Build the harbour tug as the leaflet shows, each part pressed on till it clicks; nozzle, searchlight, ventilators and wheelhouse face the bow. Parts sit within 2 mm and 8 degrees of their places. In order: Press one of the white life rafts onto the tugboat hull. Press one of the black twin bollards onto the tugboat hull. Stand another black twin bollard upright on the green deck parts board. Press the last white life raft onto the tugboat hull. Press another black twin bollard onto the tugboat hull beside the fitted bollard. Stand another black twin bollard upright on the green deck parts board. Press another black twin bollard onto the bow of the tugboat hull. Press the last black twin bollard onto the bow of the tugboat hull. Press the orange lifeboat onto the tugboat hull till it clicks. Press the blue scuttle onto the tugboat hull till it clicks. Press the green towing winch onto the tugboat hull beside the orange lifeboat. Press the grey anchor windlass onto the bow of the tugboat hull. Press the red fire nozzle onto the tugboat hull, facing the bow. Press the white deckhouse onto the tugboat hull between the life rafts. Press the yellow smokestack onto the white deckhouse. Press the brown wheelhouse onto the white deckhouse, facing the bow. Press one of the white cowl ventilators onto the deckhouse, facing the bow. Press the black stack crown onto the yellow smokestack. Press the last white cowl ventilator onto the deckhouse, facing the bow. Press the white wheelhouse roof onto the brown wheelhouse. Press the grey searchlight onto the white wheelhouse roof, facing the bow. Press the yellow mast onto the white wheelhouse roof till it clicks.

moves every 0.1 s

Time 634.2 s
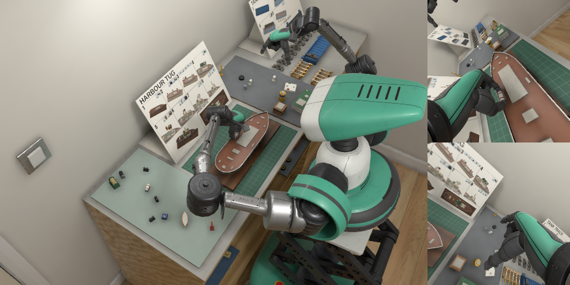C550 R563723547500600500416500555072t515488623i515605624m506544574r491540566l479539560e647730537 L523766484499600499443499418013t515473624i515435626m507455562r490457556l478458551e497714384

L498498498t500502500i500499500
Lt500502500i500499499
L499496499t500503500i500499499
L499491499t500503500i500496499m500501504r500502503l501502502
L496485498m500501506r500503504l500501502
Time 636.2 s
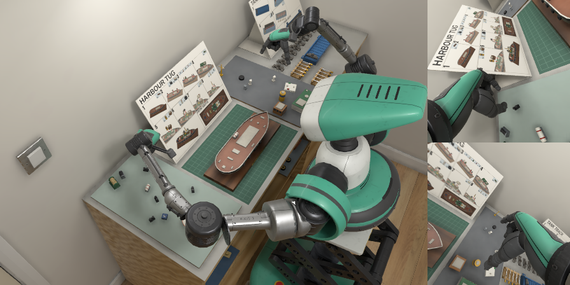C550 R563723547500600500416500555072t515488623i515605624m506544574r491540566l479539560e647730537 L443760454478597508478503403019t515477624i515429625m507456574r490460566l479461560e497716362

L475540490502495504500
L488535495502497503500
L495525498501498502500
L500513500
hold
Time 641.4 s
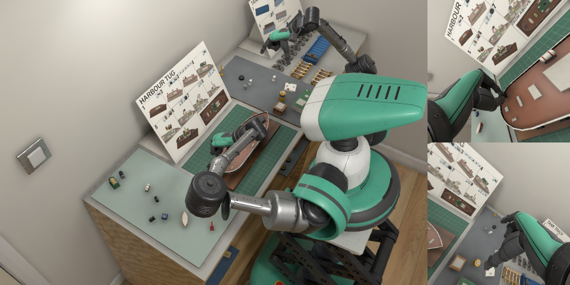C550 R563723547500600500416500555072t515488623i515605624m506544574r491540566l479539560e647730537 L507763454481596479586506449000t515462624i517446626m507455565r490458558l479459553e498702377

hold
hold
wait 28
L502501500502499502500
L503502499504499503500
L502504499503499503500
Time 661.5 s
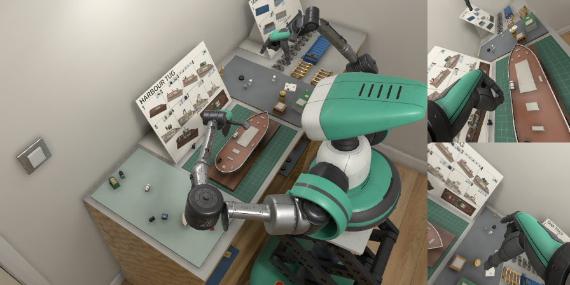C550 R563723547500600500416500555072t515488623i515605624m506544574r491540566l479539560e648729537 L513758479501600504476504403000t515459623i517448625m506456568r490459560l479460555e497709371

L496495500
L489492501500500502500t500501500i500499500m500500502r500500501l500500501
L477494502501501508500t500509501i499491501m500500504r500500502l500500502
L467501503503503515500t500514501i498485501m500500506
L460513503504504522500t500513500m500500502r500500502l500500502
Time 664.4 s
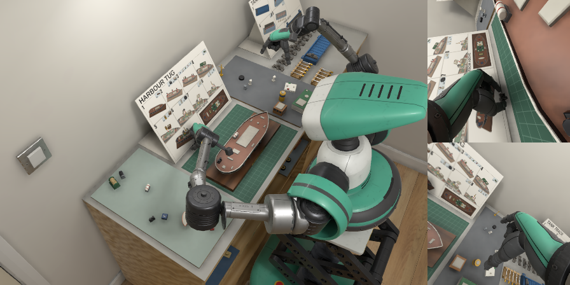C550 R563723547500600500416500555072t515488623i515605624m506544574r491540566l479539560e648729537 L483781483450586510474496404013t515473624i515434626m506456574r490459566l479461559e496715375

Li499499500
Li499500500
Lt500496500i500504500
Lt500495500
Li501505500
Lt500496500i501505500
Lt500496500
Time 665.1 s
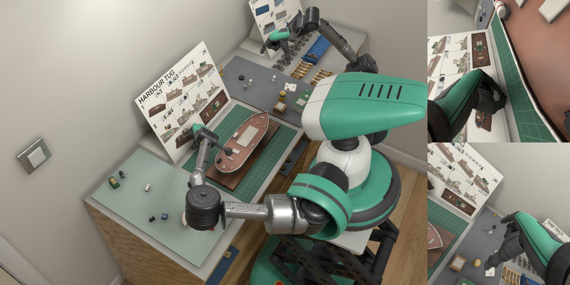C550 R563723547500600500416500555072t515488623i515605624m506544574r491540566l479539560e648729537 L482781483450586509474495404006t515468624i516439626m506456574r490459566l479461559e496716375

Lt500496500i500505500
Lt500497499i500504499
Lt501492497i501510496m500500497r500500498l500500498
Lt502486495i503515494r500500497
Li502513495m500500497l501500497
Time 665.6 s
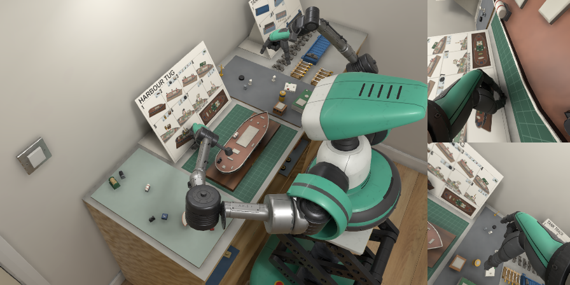C550 R563723547500600500416500555072t515488623i515605624m506544574r491540566l479539560e648729537 L482781483450586509474495404004t515467624i516441625m506456572r490459565l479461558e496716375

Lt501485495i502513495m500500497r500500497
Lm500500497r500500497l501499498
Lt501486496m500500497l500500498
Li502514495m500500497r500500497l500500498
hold
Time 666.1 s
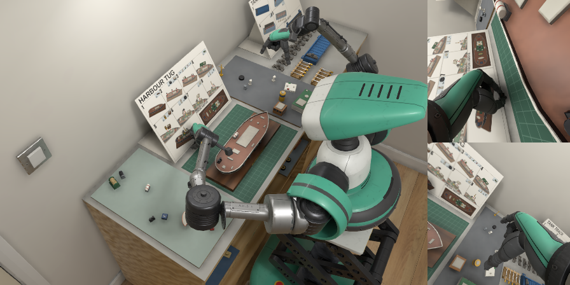C550 R563723547500600500416500555072t515488623i515605624m506544574r491540566l479539560e648729537 L482781483450586509474495404003t515467624i516442625m506456568r490459561l479460555e496716375

Lt502486496m500500497r500499497l500499498
hold
Lm500500497r499499498l500499498
hold
L500498499
L500491499m500499499r500499499l500499499
L499483499
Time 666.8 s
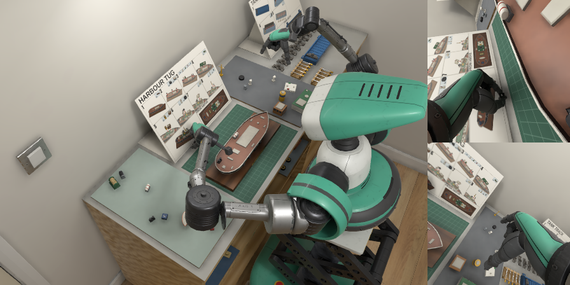C550 R563723547500600500416500555072t515488623i515605624m506544574r491540566l479539560e648729537 L482779483450586509474495404004t515467624i516442625m507455563r490458556l478459551e496715374

L498478493500502500500e501487490
L496477484500506500500
L492480470500513500500
L488484459500519500500
L486490454500522499500
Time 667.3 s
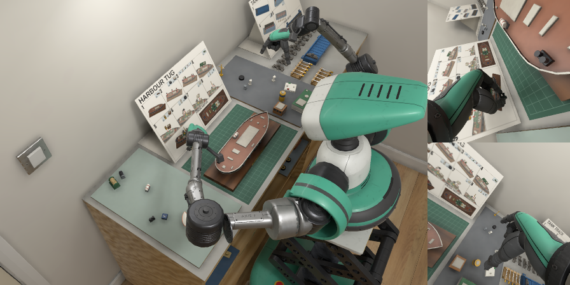C550 R563723547500600500416500555072t515488623i515605624m506544574r491540566l479539560e648729537 L479769470453586519455495411004t515467624i516442625m507455563r490458556l478458551e498711361

L487493455499524499500
L487496457499524500500
L488498458500524500500
L488500458500524499500
L488501458499525499500e507506484
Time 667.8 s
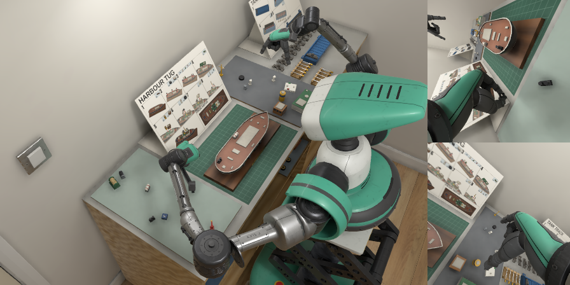C550 R563723547500600500416500555072t515488623i515605624m506544574r491540566l479539560e648729537 L474768449465586536423496437004t515467624i516442625m507455563r490458556l478458551e502718343

L487502458499525499500e506503488
L487503457499524499500e504503492
L487506456499524499500e503504494
L486508456499523499500
L488511463499518499500
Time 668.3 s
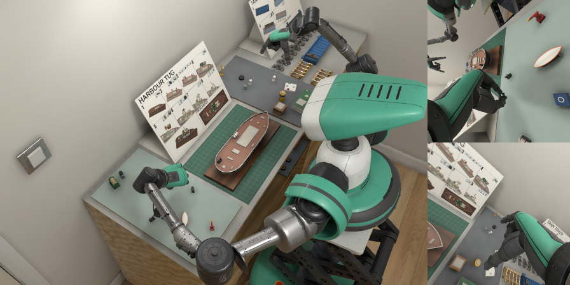C550 R563723547500600500416500555072t515488623i515605624m506544574r491540566l479539560e648729537 L468770428483587547404496473004t515467624i516442625m507455563r490458556l478458551e505720339

L492514472499513500500
L496516484499507500500
L498515494
L500510499
hold
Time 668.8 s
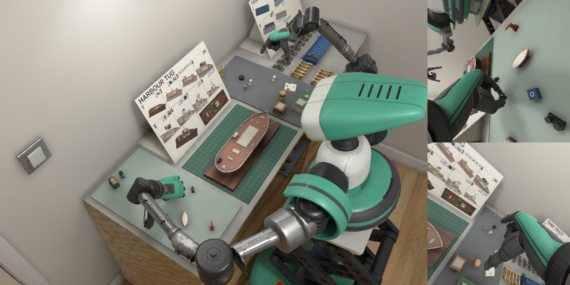C550 R563723547500600500416500555072t515488623i515605624m506544574r491540566l479539560e648729537 L467776422488587548402496482004t515467624i516442625m507455563r490458556l478458551e505722339

hold
hold
L500500500
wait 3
L500502499501500497500
L499505499502500495500
L499506499502500494500
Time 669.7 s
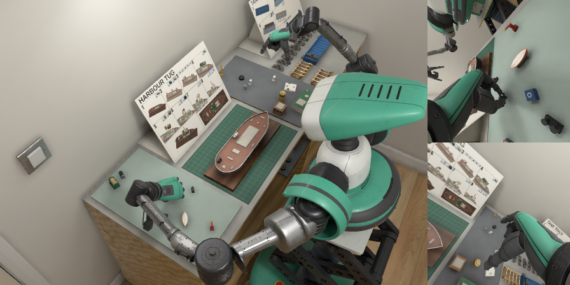C550 R563723547500600500416500555072t515488623i515605624m506544574r491540566l479539560e648729537 L467778422491587549402501481004t515467624i516442625m507455563r490458556l478458551e504723340

L499505500502500495500
L500503500
L500502500
hold
hold
Lt503486495i502513496r500499499
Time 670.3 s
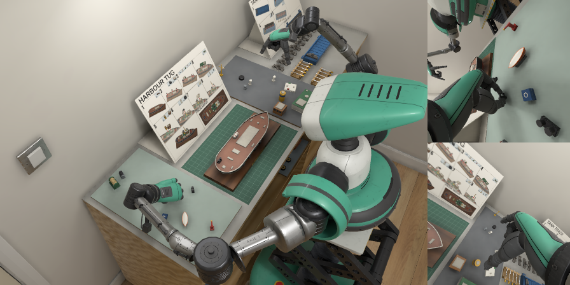C550 R563723547500600500416500555072t515488623i515605624m506544574r491540566l479539560e648729537 L466779422494586550402505481004t515467624i516442625m507455563r490458556l478458551e504724341

hold
Lt502488496i502511496r500499500
Lt500495499i501505498r500500501
Lt499501500i500500499r500501500
Lt499502500
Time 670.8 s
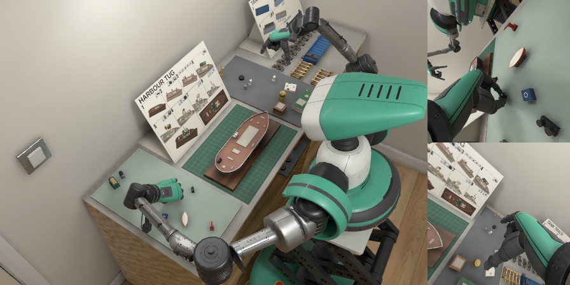C550 R563723547500600500416500555072t515488623i515605624m506544574r491540566l479539560e648729537 L466779422494586550402504481005t515467624i516440625m507455563r490457556l478458551e504724341

Lt500502500i500499500
Lt500502500i500498500
Lt500504500i499495500m500500501r500500501l500500501
Lt500507500i499492500m500499503r500500503l500501501
Lt500505500m500502506r500501503l501502505
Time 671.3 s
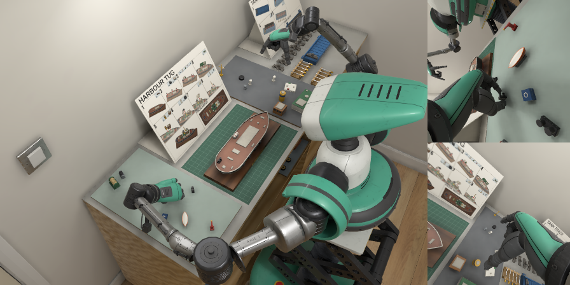C550 R563723547500600500416500555072t515488623i515605624m506544574r491540566l479539560e648729537 L466779422494586550402504481013t515472624i515435625m507454564r490458557l478458551e504724341

Lm500502508r500502506l500501504
Li500499500r500500504l501502504
Lm499499503r500501503l501502503
Lm500500502r500500502l501501503
Lm500500502r500500502
Lm500500502r500500502
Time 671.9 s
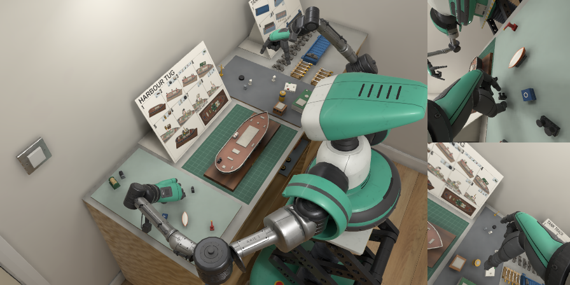C550 R563723547500600500416500555072t515488623i515605624m506544574r491540566l479539560e648729537 L466779422494586550402504481017t515475624i515431625m507457573r490459564l479461558e504724341

Lm500500502r500500502l500500501
Ll500500501
L501498499
L501496498
L500493496
L501490494
L501487492
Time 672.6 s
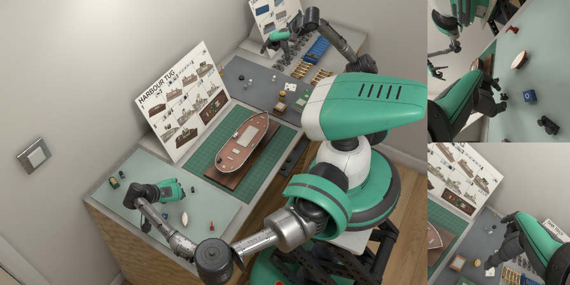C550 R563723547500600500416500555072t515488623i515605624m506544574r491540566l479539560e648729537 L467777421494586550402504481017t515475624i515431625m507457574r490459566l479461559e504724340

L501486492
L500487496497501500500
L499488501494501499500
L498491505486500498500e491490519
L498494507479500498500e487488529
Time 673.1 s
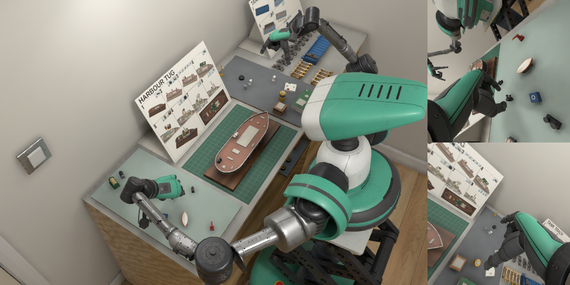C550 R563723547500600500416500555072t515488623i515605624m506544574r491540566l479539560e648729537 L467771419496591542402504482017t515475624i515431625m507457574r490459566l479461559e503721342

L499495509474501498500e485488538
L499497509473501498500e486490542
L498497509477501498500
L498499509483500499500
L499500506490500500500
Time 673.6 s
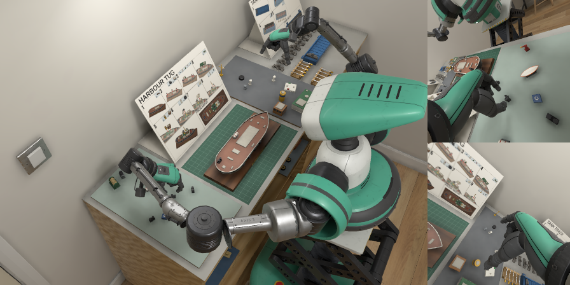C550 R563723547500600500416500555072t515488623i515605624m506544574r491540566l479539560e648729537 L466770422500600503402501482017t515475624i515431625m507457574r490459566l479461559e497717361

L500500503496500500500
hold
hold
hold
hold
L502494500t500496500i500505500
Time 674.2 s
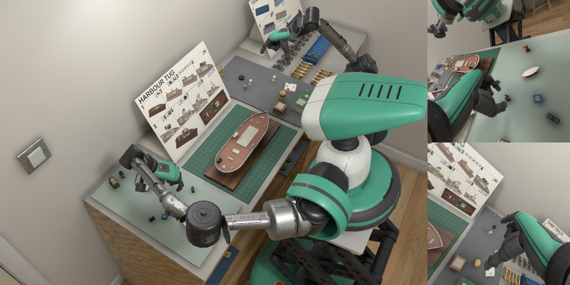C550 R563723547500600500416500555072t515488623i515605624m506544574r491540566l479539560e648729537 L466770423500600500402500482017t515475624i515431625m507457574r490459566l479461559e497716363

L504490500500498502500
L507491501500491506500t500496500i500505500
L509495501499483510500t501500500i500501500
L510498501500479513500t501496499i501505499m500500499
L509499501501478514500t500499500i500502500m499500500
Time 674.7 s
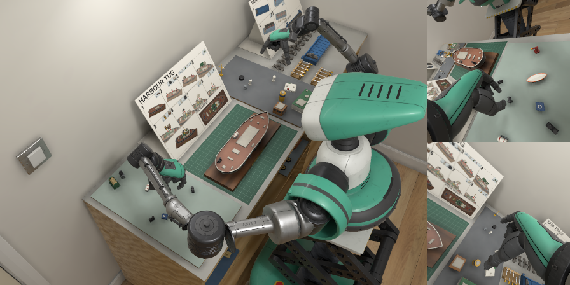C550 R563723547500600500416500555072t515488623i515605624m506544574r491540566l479539560e648729537 L469767423488599497408488463010t515471624i515436625m507457574r490459566l479461559e499714353

L508501501503477514500t500499500i500503500e512495467
L507501501504478514500t500494499i501506498m500500498r500500499l500499499
L505501500503486509500t500501500i500501500m500500501r500500501l500499500
L503500500t500500501i500498501m500500501
Li499496501l500500501
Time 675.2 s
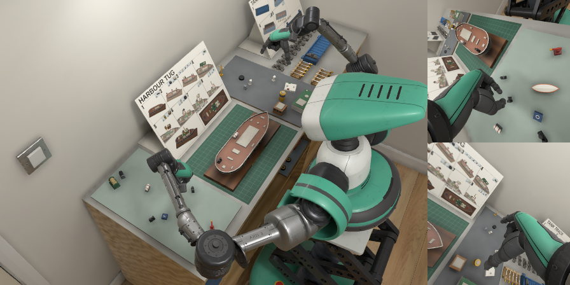C550 R563723547500600500416500555072t515488623i515605624m506544574r491540566l479539560e648729537 L471767423471595495426474438006t515469624i516440625m506457574r490460566l479460559e504713341

L500500500
hold
R501497499 L500500500
R501493499e500496499 L500501500e501496501
R501489500e500491498 Le501491501
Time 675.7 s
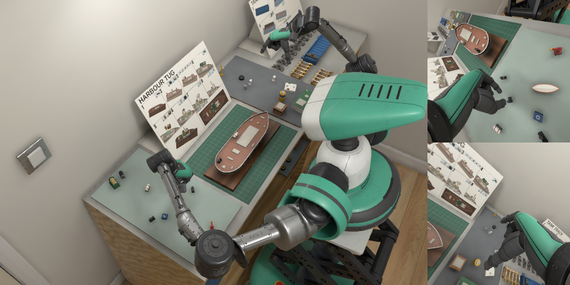C550 R563722547500600500416500555072t515488623i515605624m506544574r491540566l479539560e647729537 L471768423471596495426474438007t515469625i515438625m506457575r490459566l478461560e504713341

R501485500e501487497 Le502486502
R501484499500500500500e500486498 Le502486502
R500481499e500483497 Le503483502
R500481500e499482497 Le503483503
R500480500e500481497 L501500500e503482503
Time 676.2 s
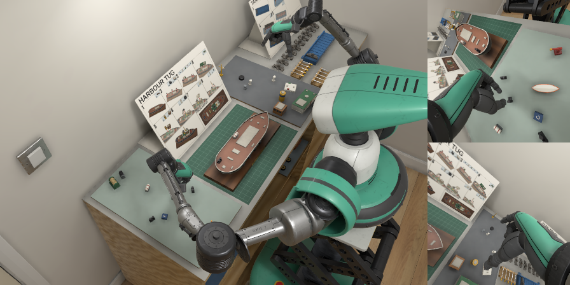C550 R564712547500600500416499555072t515488623i515605624m506544574r491540566l479539560e647720536 L471767424471596495426474438007t515469625i515438625m506457575r490459566l478461560e505705342

R500481500e499482497 Le502484503
R499482500e499484497 L501500500e502485503
R499485500e499486497 Le502486503
R499490500e499490498 L500500499e502490502
R499493501e498494499 L500499500e501493501
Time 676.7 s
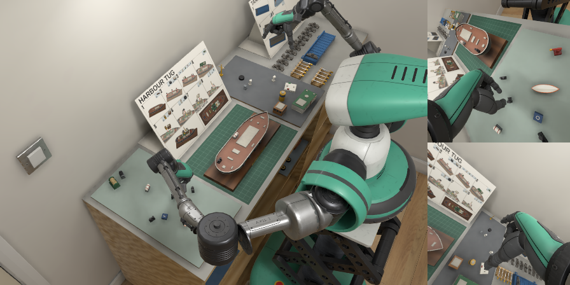C550 R563704547500600500416500555072t515488623i515605624m506544574r491540566l479539560e646713534 L471767423471596495426474438007t515469625i515438625m506457575r490459566l478461560e506698344

Re497498500
hold
hold
hold
hold
hold
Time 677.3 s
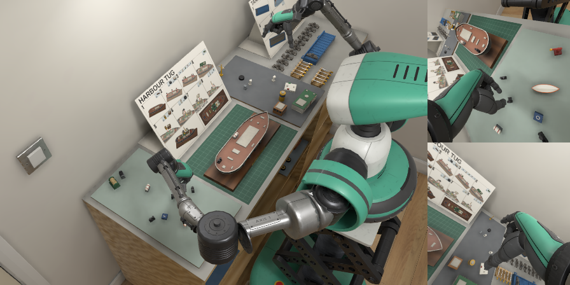C550 R563704547500600500416500555072t515488623i515605624m506544574r491540566l479539560e646712534 L471767423471596495426474438007t515469625i515438625m506457575r490459566l478461560e506697345

L503501499502490507500
L506503500505479514500
L508504500508475518500
R501499499 L508503501510476519500
L508504501511477519500
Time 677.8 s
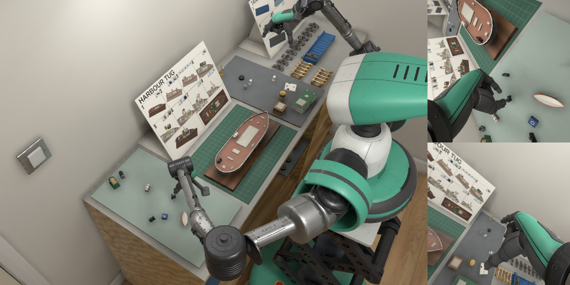C550 R563704547500600500416500555072t515488623i515605624m506544574r491540566l479539560e646712534 L472769423453587491455467417007t515469625i515438625m506457575r490459566l478461560e511697334

L508505502513477519500
L507506502514479519500
L507507501515480519500
L505507501516481519500
L504508501516482519500
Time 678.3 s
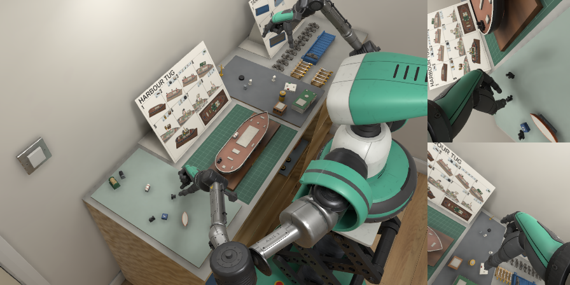C550 R563704547500600500416500555072t515488623i515605624m506544574r491540566l479539560e646712534 L475772424430570487499481402007t515469625i515438625m506457575r490459566l478461560e515703328

L503509501514485516500
L503510501512489513500
L501507500507494508500
hold
hold
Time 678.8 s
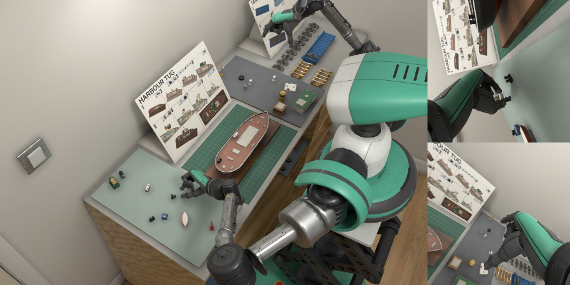C550 R563704547500600500416500555072t515488623i515605624m506544574r491540566l479539560e646712534 L475775424420559486517500401007t515469625i515438625m506457575r490459566l478461560e514709330

L500500500
hold
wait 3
L496503498
L492507497501500500500e499497502
L490509497e499498501
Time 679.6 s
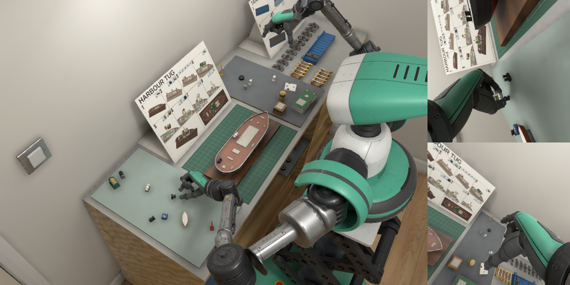C550 R563704547500600500416500555072t515488623i515605624m506544574r491540566l479539560e646712534 L474777423420559486517500401007t515469625i515438625m506457575r490459566l478461560e514709330

L490508498
L491508498
L491506498
L493504499
L496503499
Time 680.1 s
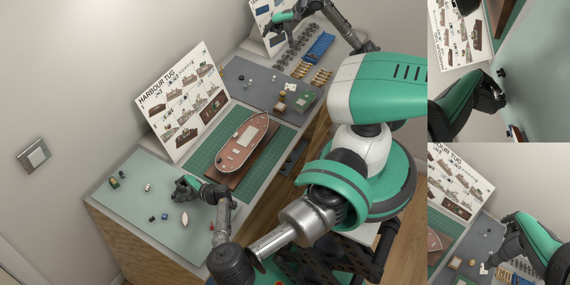C550 R563704547500600500416500555072t515488623i515605624m506544574r491540566l479539560e646712534 L469780422420559486517500401007t515469625i515438625m506457575r490459566l478461560e514709331

hold
hold
hold
Lt499494500i500503501
L499499500t499493500
Lt500493500i501505500
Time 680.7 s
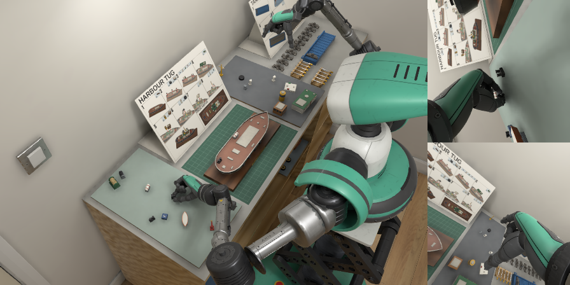C550 R563704547500600500416500555072t515488623i515605624m506544574r491540566l479539560e646712534 L469781422420559486517500401002t515465625i515440626m506457575r490459566l478461560e514709331

Lt500494500i501507500
Lt501494500i501507500
Lt500496499i500505499
Lt501492497i501507497m500500499r500500499l500500499
Lt502486495i502511495m500500497r500500497l500500497
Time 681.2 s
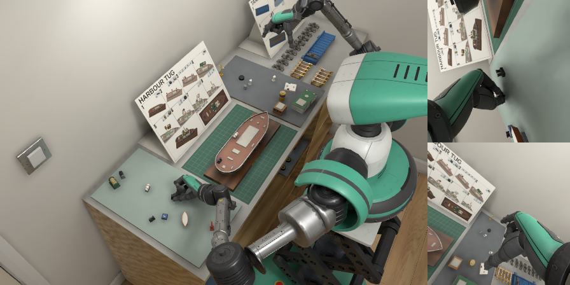C550 R563704547500600500416500555072t515488623i515605624m506544574r491540566l479539560e646712534 L468780422420559486517500401000t514463625i516447626m506457574r490459566l478461559e514709331

Lt502484494i502508496l501500497
Lt502488496i501505497m500500497r500500497
Lt501491497i501507497m500500497r500500497l501499498
Lt501494498i501508497m500500497l500500498
Lm500500497r499500497l500500498
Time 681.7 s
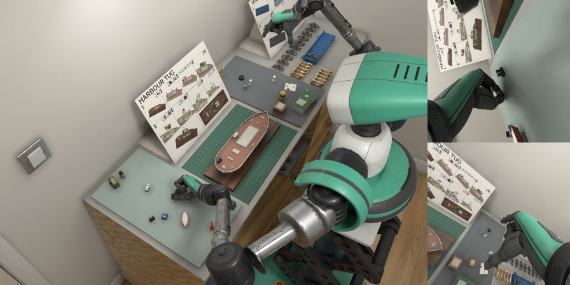C550 R563704547500600500416500555072t515488623i515605624m506544574r491540566l479539560e646712534 L468780422420559486517500401000t515459624i516444626m506456569r491460561l479460555e514709331

Lm500500497r499500497l500500498
Li501507498m500500497
hold
Lm500499498r500499499l500499499
hold
hold
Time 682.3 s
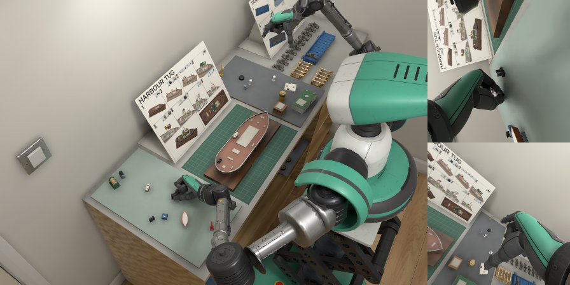C550 R563704547500600500416500555072t515488623i515605624m506544574r491540566l479539560e646712534 L468780422420559486517500401000t515460624i516444626m506455565r490459558l478459553e514709331

L500492500
L500485500
L499483500503499497500
L499486500506497492500
L497490500509495487500
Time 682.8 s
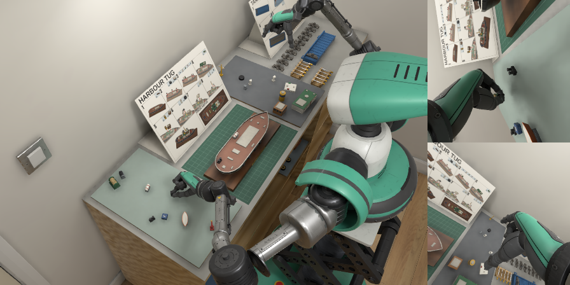C550 R563704547500600500416500555072t515488623i515605624m506544574r491540566l479539560e646712534 L468774422425565488520504402000t515460624i516444626m506455565r490459558l478459553e515707328

L496492501511494484500
L495494500513493482500
L495495500513493481500
L494496500512493481500
L494496500512493480500
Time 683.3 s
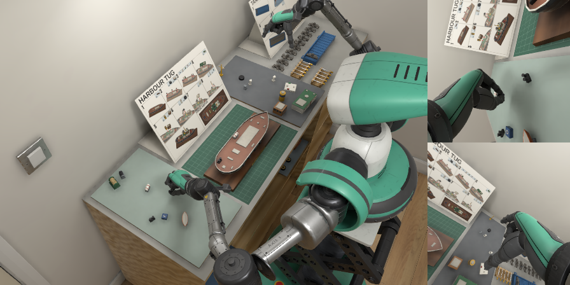C550 R563704547500600500416500555072t515488623i515605624m506544574r491540566l479539560e646712534 L467773423451587497535516408000t515460624i516444626m506455565r490459558l478459553e517705325

L494496500511494480500
L493497500511494480500
L493498500511494479500
L493499500511495478500
L494499500510495478500e497492503
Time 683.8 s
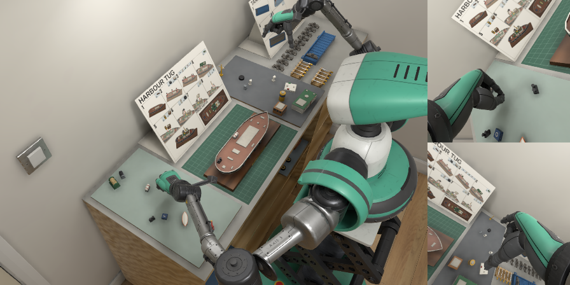C550 R563704547500600500416500555072t515488623i515605624m506544574r491540566l479539560e646712534 L465772424481598511549519415000t515460624i516444626m506455565r490459558l478459553e518703324

L493499500510495478500e496494505
L493499500510496478500
L494502499510496477500
L493502500509497478500
L493502500509498478500
